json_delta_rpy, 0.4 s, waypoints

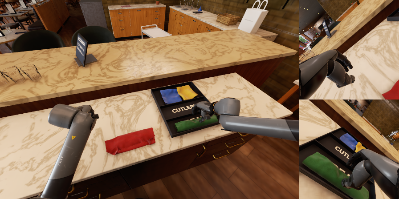R 576 -234 74, 0 0 -100, 92 38 0, 44, tips 17 16 124, 26 77 125, 6 78 125, -15 77 121. L 450 340 130, 3 2 -100, -93 -36 -3, 21, tips 17 -28 123, 25 -65 125, 6 -65 125, -14 -65 121. Base. Head 6 46. Camera 130 8 647, 69 7 -72, 10 -100 0

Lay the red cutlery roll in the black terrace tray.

{"right": {"position": {"x": -0.1, "y": 0.6, "z": 1.7}, "rotation": {"roll": 0.0, "pitch": 0.1, "yaw": 0.0}, "grip": 0.53, "thumb": {"thumb_x": 0.0, "thumb_y": -5.0, "thumb_z": 0.0}, "index": {"index_x": 0.5, "index_y": 6.0, "index_z": 0.0}, "middle": {"middle_x": 0.0, "middle_y": 5.0, "middle_z": 0.0}, "ring": {"ring_x": -0.5, "ring_y": 5.5, "ring_z": 0.0}}, "left": {"position": {"x": 0.1, "y": -0.1, "z": 0.1}, "grip": 0.29, "thumb": {"thumb_x": 0.0, "thumb_y": 5.5, "thumb_z": 0.0}, "index": {"index_x": 0.5, "index_y": -6.0, "index_z": 0.0}, "middle": {"middle_x": 0.0, "middle_y": -6.0, "middle_z": 0.0}, "ring": {"ring_x": -0.5, "ring_y": -6.0, "ring_z": 0.0}}}
